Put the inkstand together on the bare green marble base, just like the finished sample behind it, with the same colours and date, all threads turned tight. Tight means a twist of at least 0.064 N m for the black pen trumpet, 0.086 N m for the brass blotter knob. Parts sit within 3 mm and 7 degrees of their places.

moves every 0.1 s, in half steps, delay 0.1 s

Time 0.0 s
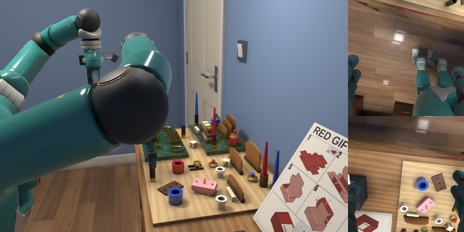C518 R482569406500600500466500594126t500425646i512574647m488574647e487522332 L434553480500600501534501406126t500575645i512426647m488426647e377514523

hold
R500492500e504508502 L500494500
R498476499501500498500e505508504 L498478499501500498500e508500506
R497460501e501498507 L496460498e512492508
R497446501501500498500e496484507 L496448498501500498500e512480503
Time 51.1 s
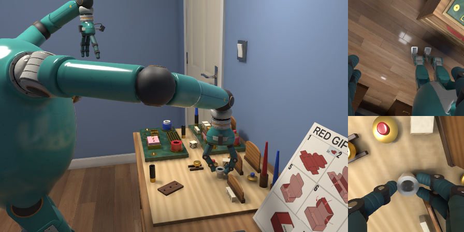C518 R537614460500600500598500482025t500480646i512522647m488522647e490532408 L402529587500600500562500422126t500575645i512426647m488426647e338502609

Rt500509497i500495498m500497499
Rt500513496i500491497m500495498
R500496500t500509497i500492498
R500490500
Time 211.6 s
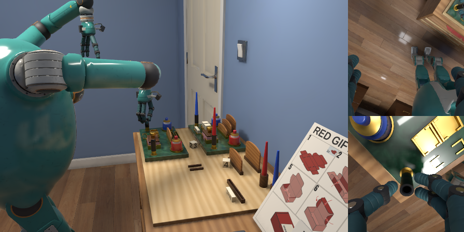C518 R467604565500600500465500406023t500480646i512520647m488520646e476539491 L402529587500600500562500422126t500575645i512426647m488426647e338502609

hold
hold
hold
Rt500506500i500495500m500496501
hold
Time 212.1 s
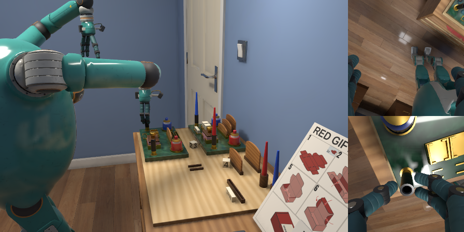C518 R467604565500600500492500400023t500480646i512520647m488520646e476539491 L402529587500600500562500422126t500575645i512426647m488426647e338502609

Rt500506500i500495500m500496500
R500500500500510500500t500504500i500495500m500494500
R500502500500548500500t500504498i500498499m500497499
R502502500500586500500t500510495i500494497m500493497
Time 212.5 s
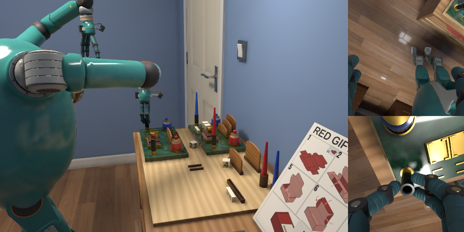C518 R467604565500600500489500401014t500485646i512515647m488516647e476539491 L402529587500600500562500422126t500575645i512426647m488426647e338502609

R502500498500604500500t500516492i500489495m500490495e500502498
R502500498500610500500
R502498498500610500500t500518491i500488495m500489495
R500498496500610500500t500519490i500486494m500488494
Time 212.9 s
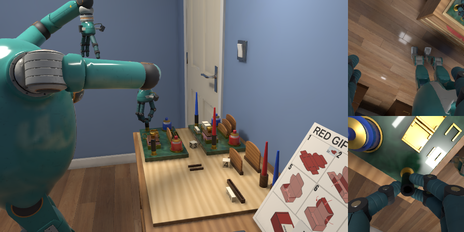C518 R468604565500600500426500433008t500487645i512513646m488512645e476540491 L402529587500600500562500422126t500575645i512426647m488426647e338502609

R500498496500610500500t500520490i500485494m500487495
R498498496500610500500t500520490e502502500
R498498496500610500500t500521490m500486495
R498498496500610502500
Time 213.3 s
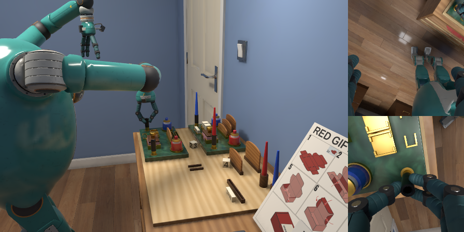C518 R468605564501600500400500509007t500488644i512512645m488511645e476542490 L402529587500600500562500422126t500575645i512426647m488426647e338502609

R496498499500608502500
R496498499500608500500t500518491i500486494m500487495
R496498499500610500500t500517492m500489495e498504500
R494498501500610500500t500516493i500487495
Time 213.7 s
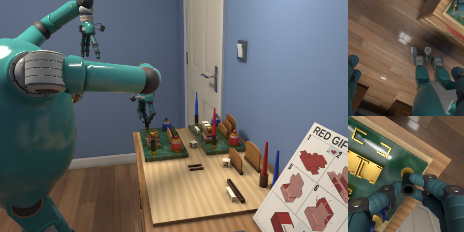C518 R468605564500600500439500579007t500488645i512513646m488512646e476545490 L402529587500600500562500422126t500575645i512426647m488426647e338502609

R496498500500608500500t500515493i500488495m500490496
R496498500500608502500t500515493i500489496m500491496
R496498500500608502500t500514493i500490496
R496498502500610500500m500492497
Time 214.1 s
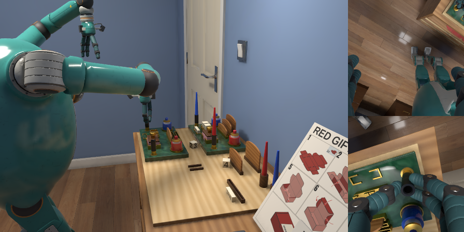C518 R467605564500600500516500599008t500487645i512513646m488512646e475546490 L402529587500600500562500422126t500575645i512426647m488426647e338502609

R496498502500610500500t500513494e496506502
R496498502500610500500
R499498504500610500500i500490496
R499498504500610500500
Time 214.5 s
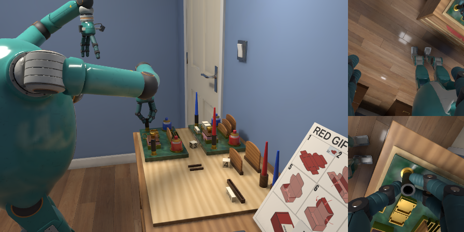C518 R467605564500600500584500555008t500488645i512513646m488512646e474549490 L402529587500600500562500422126t500575645i512426647m488426647e338502609

R500498504500610500500
R500498504500610500500
R500498504500610500500e494510503
R502498504500610500500
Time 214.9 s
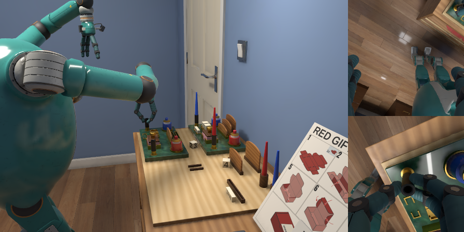C518 R467605564500600500597500475008t500488645i512513646m488512646e472553491 L402529587500600500562500422126t500575645i512426647m488426647e338502609

R502498502500610500500
R502498502500602498500
R502498502500564498500
R500498500500524500500t500510496i500492497m500493497
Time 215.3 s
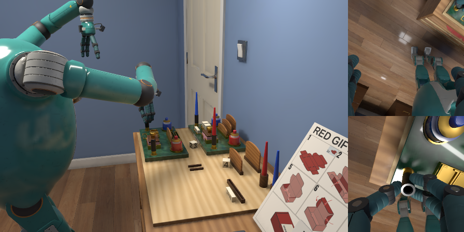C518 R467605565500600500549500413008t500488645i512513646m488512646e470556491 L402529587500600500562500422126t500575645i512426647m488426647e338502609

R500498500t500508496i500493497m500494497
Rt500508497i500494498m500495498
hold
Rt500509496i500493497
R500496500
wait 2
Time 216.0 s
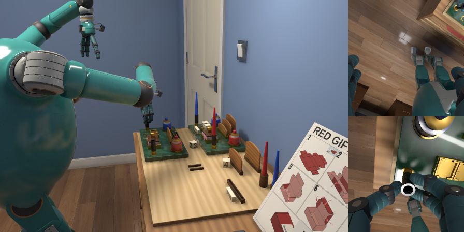C518 R467605565500600500540500408009t500487645i512513646m488513646e470556491 L402529587500600500562500422126t500575645i512426647m488426647e338502609

Rt500507497i500494498m500495498
R500496500500492500500t500502499i500498499m500498499
R500496500500452500500t500499500i500501500m500501500e508486499
R500496500500412500500t500498500i500502500m500502500
R498498498500396500500t500497500i500503500m500503500
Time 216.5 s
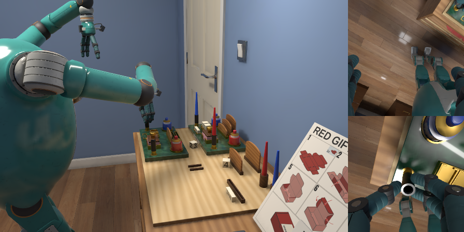C518 R467604565500600500561500421011t500486645i512515646m488514646e471555491 L402529587500600500562500422126t500575645i512426647m488426647e338502609

R498502498500392500500t500496500i500504500m500504500
R500502498500390500500t500495500i500504500m500506500
R500500498500390500500e512480497
R502500498500390500500m500502500
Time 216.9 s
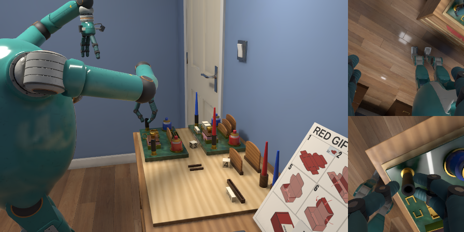C518 R467604564500600500600500491020t500481645i512519646m488518646e472552491 L402529587500600500562500422126t500575645i512426647m488426647e338502609

R501500496500390500500
R500500498500392500500t500499500
R500500498500390500500
R502500500500390500500
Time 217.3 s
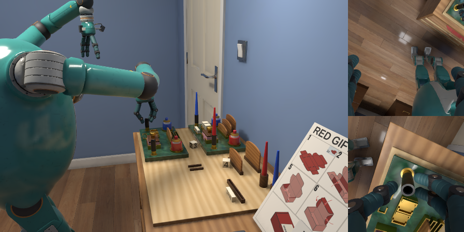C518 R467604564500600500574500567023t500480645i512519646m488520646e474549490 L402529587500600500562500422126t500575645i512426647m488426647e338502609

R502500500500392500500e506482499
R502500498500392500500
R502498500500390500500
R502500500500390500500
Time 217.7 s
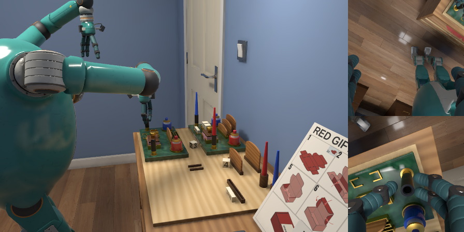C518 R467604564500600500501500600023t500479645i512520646m488520646e476546490 L402529587500600500562500422126t500575645i512426647m488426647e338502609

R502500500500390500500
R502500502500390500500
R502500502500392500500
R500500502500390500500e500484502
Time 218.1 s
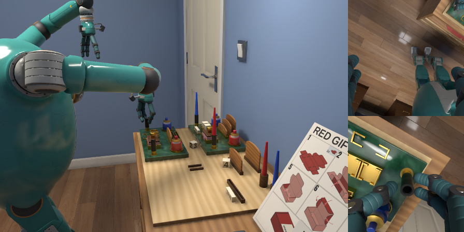C518 R468604564500600500427500568023t500479645i512520646m488520646e476544490 L402529587500600500562500422126t500575645i512426647m488426647e338502609

R500500502500390500500
R500498502500390500500
R500500502500392500500
R500500502502392500500
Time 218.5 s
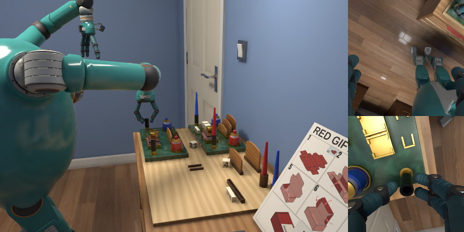C518 R468604564500600500400500492023t500479645i512520646m488520646e476542491 L402529587500600500562500422126t500575645i512426647m488426647e338502609

R500500500500390500500
R498500500500390498500e500488504
R498500502500390500500
R498500502500390500500
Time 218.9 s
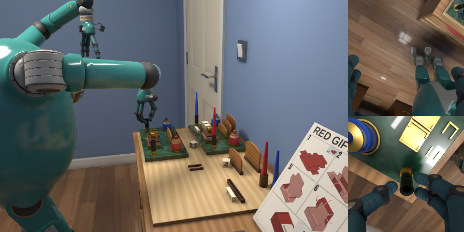C518 R467604565500600500438500422023t500479645i512520646m488520646e476540491 L402529587500600500562500422126t500575645i512426647m488426647e338502609

R500500500500398500500
R500498500500436500500
hold
R500500500500496500500
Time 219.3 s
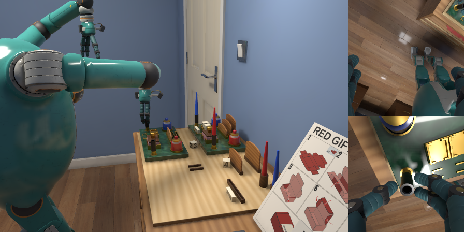C518 R467604565500600500492500400023t500479645i512520646m488520646e476539491 L402529587500600500562500422126t500575645i512426647m488426647e338502609

hold
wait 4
R500502500
hold
hold
